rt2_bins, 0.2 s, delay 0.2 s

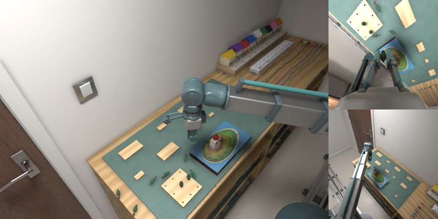R 592 427 1044, 0 1 -100, 81 -58 0, 15. Base. Camera 247 843 1696, 56 -48 -68, -69 -72 -7

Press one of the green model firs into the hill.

0 117 89 123 128 128 148 255 128 128 128
